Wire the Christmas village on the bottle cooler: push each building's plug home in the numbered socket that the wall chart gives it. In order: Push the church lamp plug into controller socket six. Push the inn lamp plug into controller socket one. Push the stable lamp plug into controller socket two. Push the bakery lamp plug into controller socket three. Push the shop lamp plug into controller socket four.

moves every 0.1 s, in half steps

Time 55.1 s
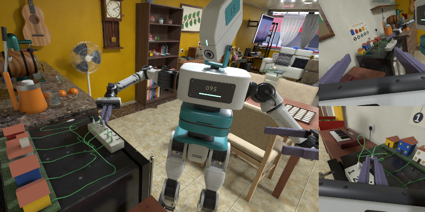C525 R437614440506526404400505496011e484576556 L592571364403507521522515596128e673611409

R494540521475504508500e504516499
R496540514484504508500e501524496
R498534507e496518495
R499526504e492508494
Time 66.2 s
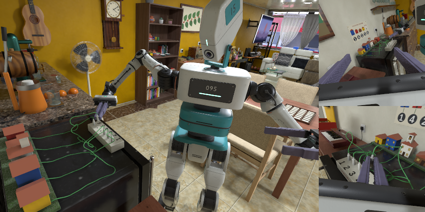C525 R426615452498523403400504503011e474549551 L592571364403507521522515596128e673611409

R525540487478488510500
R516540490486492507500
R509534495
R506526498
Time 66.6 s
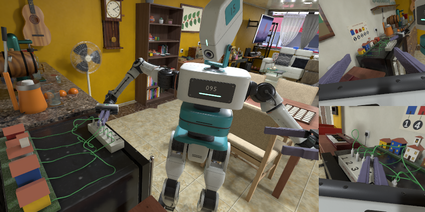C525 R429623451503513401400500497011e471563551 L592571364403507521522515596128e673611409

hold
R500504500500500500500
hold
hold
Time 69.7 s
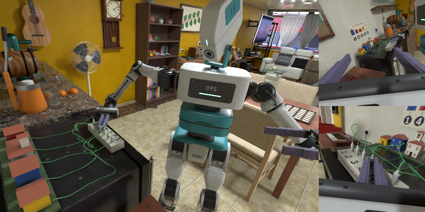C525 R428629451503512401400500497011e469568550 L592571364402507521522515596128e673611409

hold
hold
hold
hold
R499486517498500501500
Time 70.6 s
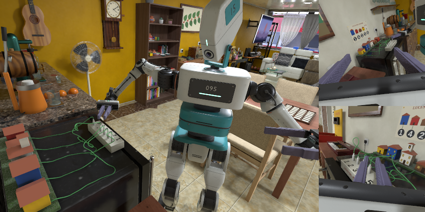C525 R428614461502501400400500498021e475565553 L592571364402507521522515596128e673611409

R501402523479500501500e515454506
R502412512481500500500e499448496
R499426504485500499500e501456496
R499446503489500499500e496468493
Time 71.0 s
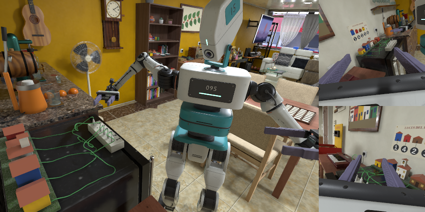C525 R428596463502489401400500498060e477554553 L592572364402507521522515596128e673611409

R500464500e492470490
R500480500496500499500e494484494
R500494500e495500498
hold
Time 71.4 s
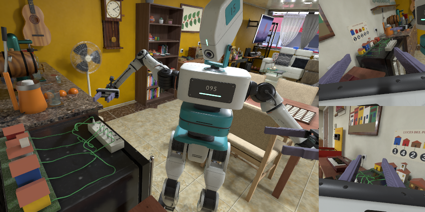C525 R428592463502487401400500498060e476550552 L592571364402507521522515596128e673611409

hold
hold
hold
hold
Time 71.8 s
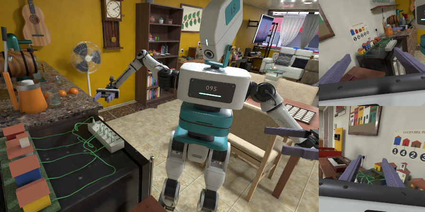C525 R428593463502487401400500498060e476550552 L592571364402507521522515596128e673611409

hold
hold
hold
hold
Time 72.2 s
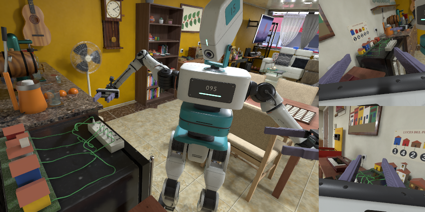C525 R428593463502487401400500498060e476550552 L592571364402507521522515596128e673611409

done
